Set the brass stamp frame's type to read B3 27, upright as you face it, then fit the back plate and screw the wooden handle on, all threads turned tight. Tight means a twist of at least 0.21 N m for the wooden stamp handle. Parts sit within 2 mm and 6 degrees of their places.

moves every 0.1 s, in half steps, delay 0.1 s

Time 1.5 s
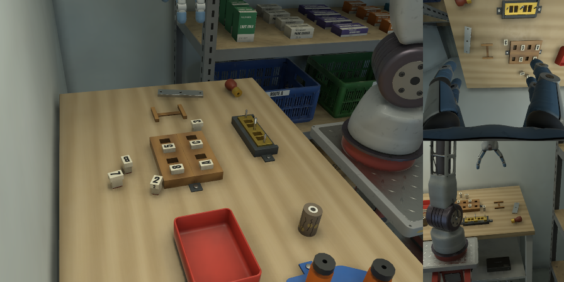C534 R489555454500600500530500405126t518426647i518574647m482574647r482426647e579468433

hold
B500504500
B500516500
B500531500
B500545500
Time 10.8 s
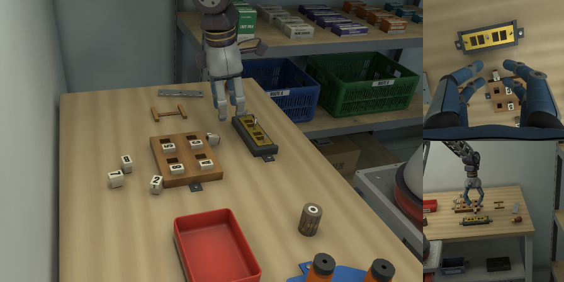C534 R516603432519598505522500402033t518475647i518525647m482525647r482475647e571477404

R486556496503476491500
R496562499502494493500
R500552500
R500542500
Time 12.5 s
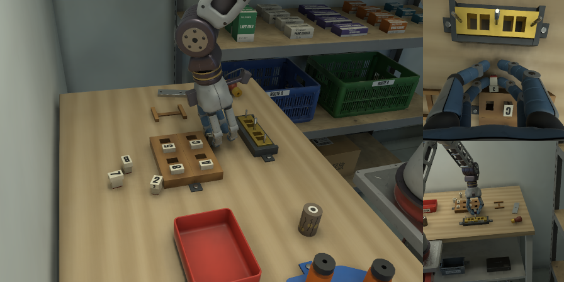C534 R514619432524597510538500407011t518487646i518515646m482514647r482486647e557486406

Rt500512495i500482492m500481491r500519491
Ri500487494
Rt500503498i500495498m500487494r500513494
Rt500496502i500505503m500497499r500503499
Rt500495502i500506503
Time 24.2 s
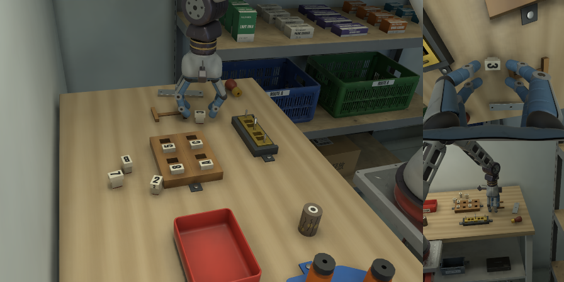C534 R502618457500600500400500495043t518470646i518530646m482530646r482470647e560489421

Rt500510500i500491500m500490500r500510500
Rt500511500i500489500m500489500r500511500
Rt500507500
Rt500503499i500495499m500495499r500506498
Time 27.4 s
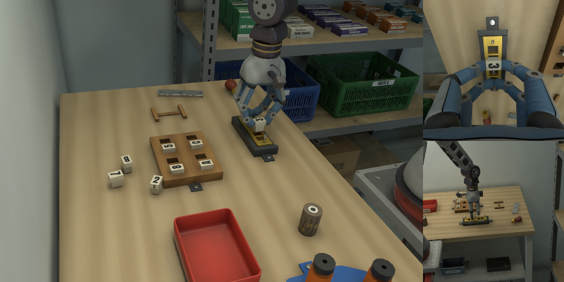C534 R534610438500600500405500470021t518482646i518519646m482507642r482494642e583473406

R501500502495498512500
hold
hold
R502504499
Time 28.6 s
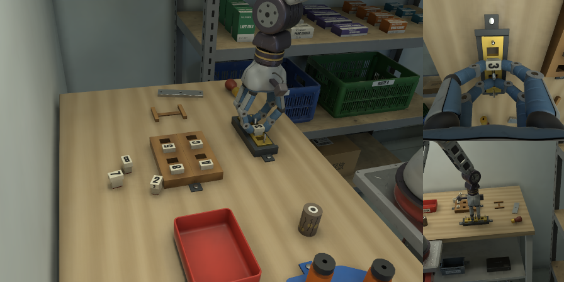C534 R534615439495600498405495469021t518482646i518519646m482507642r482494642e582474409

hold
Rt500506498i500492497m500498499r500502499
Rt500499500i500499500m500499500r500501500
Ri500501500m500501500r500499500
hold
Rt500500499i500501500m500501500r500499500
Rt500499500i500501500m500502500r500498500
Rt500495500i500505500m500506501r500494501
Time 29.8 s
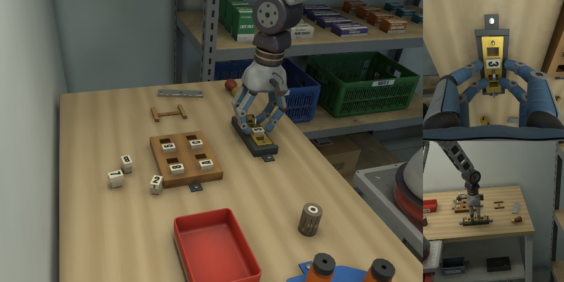C534 R534615439495600498405495469039t518473647i518528647m482520645r482480645e582474409

Rm500505501r500495501
R500492500
R500474500
R498448499500502500500
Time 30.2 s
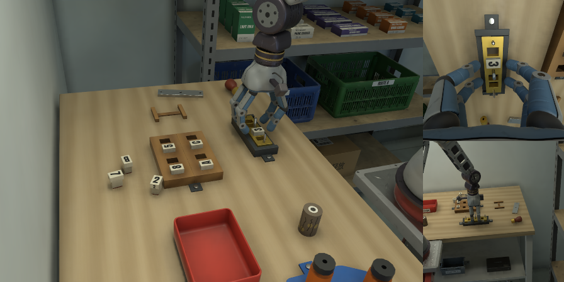C534 R534614438495600498405495469044t518470646i518530647m482529646r482471647e582474409

R494424495500506500500
R485426484500524500500
R466450464500548500500
R451476448499564498500
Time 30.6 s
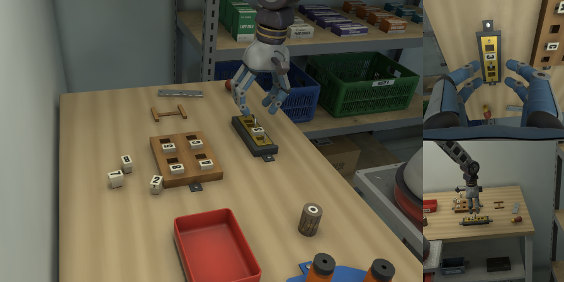C534 R532600436495600499402495481044t518470646i518530647m482529647r482470647e591469401

R447492443499572498500
R447498441499574498500
R446502439498574499500
R444500439498574499500
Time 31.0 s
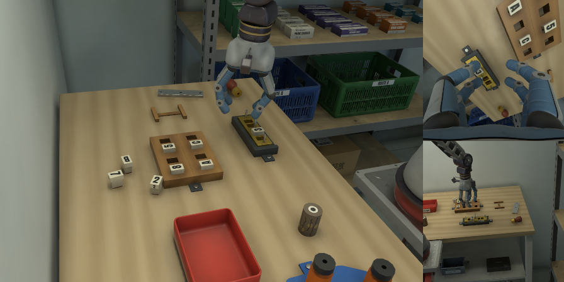C534 R522598426496600501403496524044t518470646i518530647m482529647r482470647e588470398

R446500437498574499500
R445500435498574499500
R443500436498574501500
R443500436498574501500
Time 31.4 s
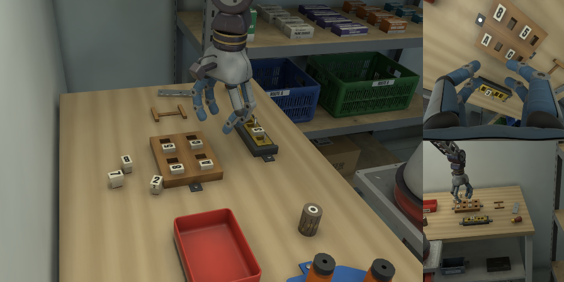C534 R511598413499600502429498570044t518470646i518530647m482529647r482470647e580472394

R441500434498574501500
R440500432496574499500
R438500433496574499500
R442510438498568501500
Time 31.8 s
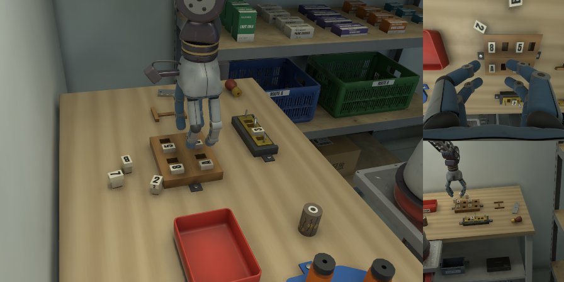C534 R498598399500600501474499596044t518470646i518530647m482529647r482470647e572475390

R448530445498558501500
R463540461498542501500
R482542480498522501500
R496530495
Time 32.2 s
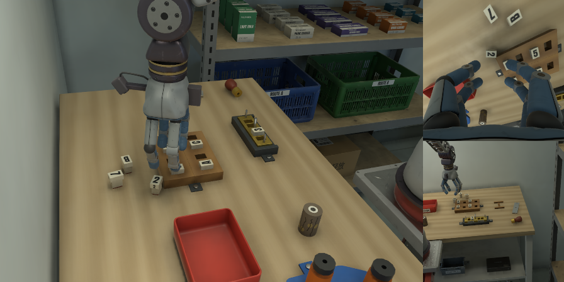C534 R488603388501600500515500599044t518470646i518530647m482529647r482470647e562480386

hold
R501502502
hold
hold
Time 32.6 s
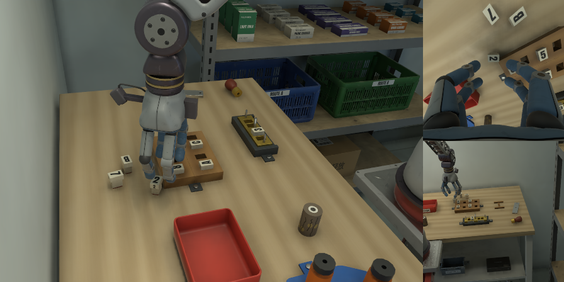C534 R487607387500600500518500598044t518470646i518530647m482529647r482470647e559482386

R502516501t500503500i500496500m500497500r500504500
R502530501500502500500t500501500i500497500r500503500
R502538501t500505499i500492498m500492498r500509498
R500532500t500502500i500498500m500498500r500502500
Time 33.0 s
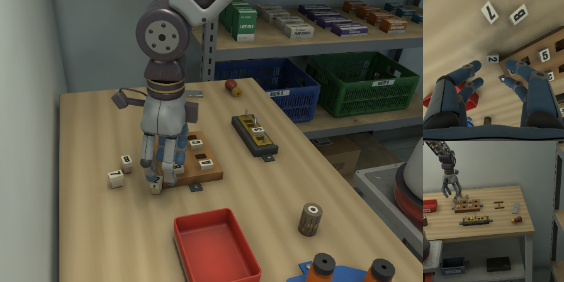C534 R488610387500600500518500598040t518472646i518528647m482528646r482473647e558483386

R500528500t500502500i500497500m500497500r500503500
R500522500t500506499i500492498m500492498r500508498
R502514499t500500501i500499500m500500501r500499500
Rt500499501i500503501m500503501
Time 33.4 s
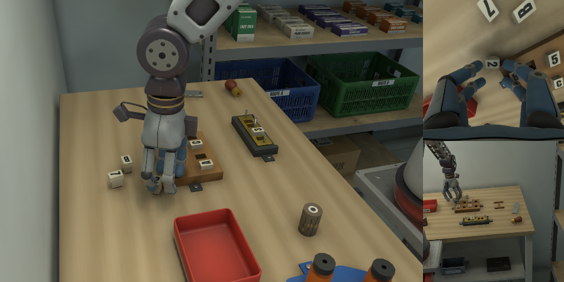C534 R488616387500600500519500598032t518475646i518523646m482522646r482478646e554485386

R500500500
Rr500497501
Rt500502500i500500501m500500501r500501501
Rt500506499i500496500m500496500r500504500
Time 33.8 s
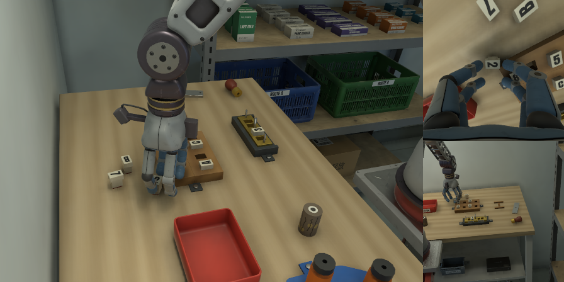C534 R488616387500600500519500598034t518474647i518524646m482524646r482475646e554485386

Rt500506500r500505500
Rt500504499i500494499m500495499r500505499
Rt500510497i500485495m500485495r500515495
Rt500511496i500483494m500483494r500516494
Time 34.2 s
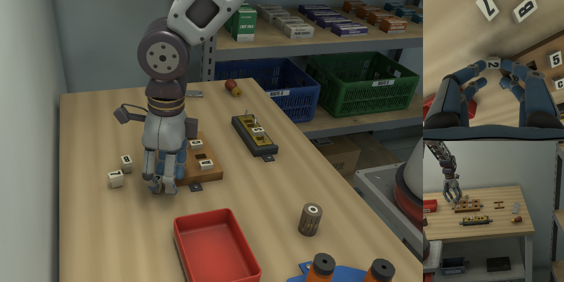C534 R488616387500600500519500598025t518480647i518521646m482520646r482480646e554486386

Rt500509497i500488496m500490497r500510497
Rt500507498i500490497m500499500r500502500
R500496500t500505498i500493498m500505502r500496502
R500482500t500504499i500495499m500506502r500494502
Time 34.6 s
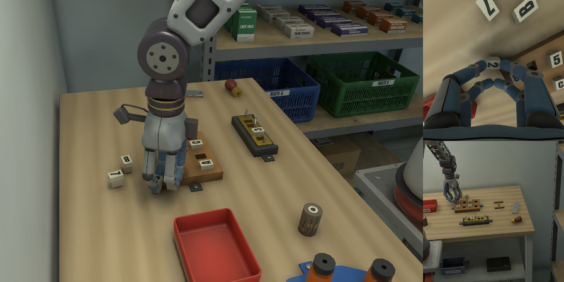C534 R488616387500600500519500598021t518481646i518518646m482507642r482492642e554486386

R501460502t500503499i500497499m500506502r500493502
R503432503500498500500t500502500i500498500m500505502r500494502
R507416510500490500500m500504502
R527428534500468500500t500501500i500498500m500503501r500497501
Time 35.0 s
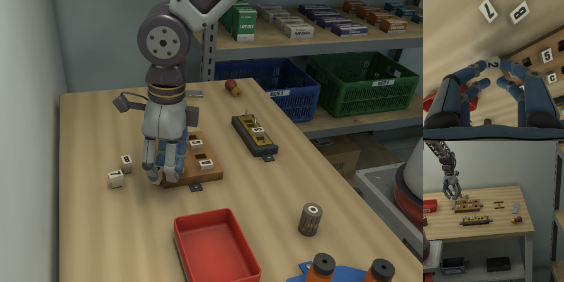C534 R488606388500600500517500598023t518480646i518520647m482514645r482485645e562480386

R545456562500444500500m500503501
R558480577500430500500r500498501
R559494578502426499500i500498499
R557500579502424499500
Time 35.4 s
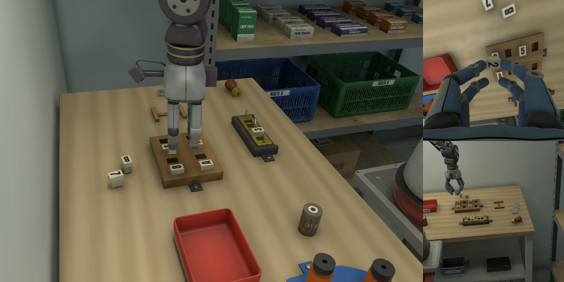C534 R496598398500600499484501599024t518480647i518520647m482517646r482483646e570476390

R555502580502424499500
R555500580500424500500t500501500i500499500m500501500
R554500578500424500500r500499500
R554500576502422499500
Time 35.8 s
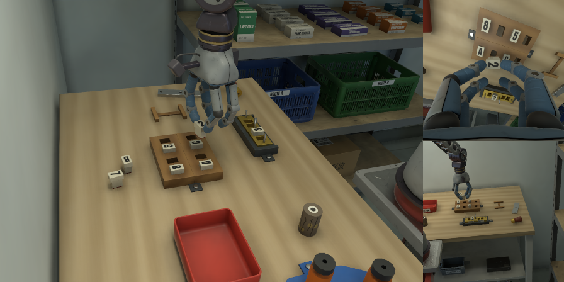C534 R508598415500600500435500576024t518480647i518520647m482518646r482482646e577473396

R552500576502422499500
R551500574502424499500
R551500573502424499500
R550500571502424499500
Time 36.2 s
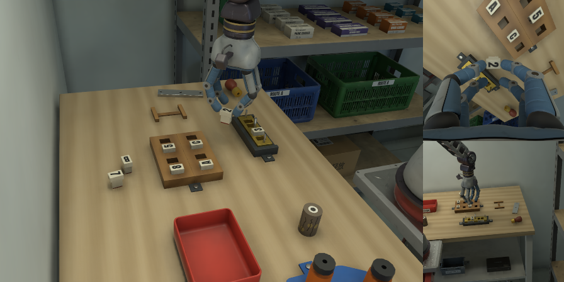C534 R519598431499600499405500532024t518480647i518520647m482518646r482481646e583472401

R549504567502426499500
R539524555502436499500
R529546541502452499500
R517552522499474498500
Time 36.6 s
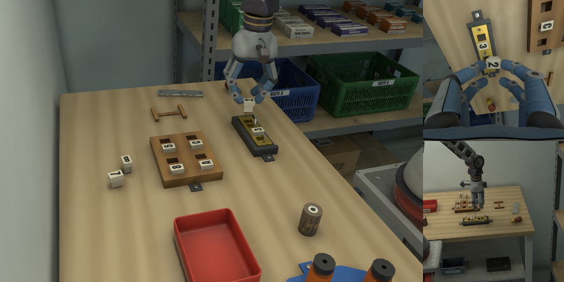C534 R529599444499600500402499481024t518480647i518520647m482518646r482481646e586472406

R507542508499490498500
R500524500
R500508500
hold
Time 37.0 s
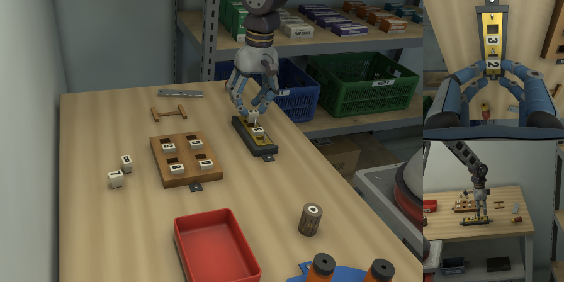C534 R531608447500600499405500469024t518480647i518520647m482518646r482481646e582474411

hold
Rm500509500r500492500
hold
Rm500509500r500492500
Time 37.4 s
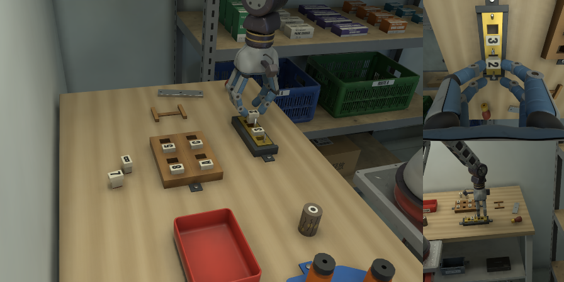C534 R531608447500600500405500469024t518480647i518520647m482522646r482478646e582474411

Rm500507500r500493500
hold
hold
hold
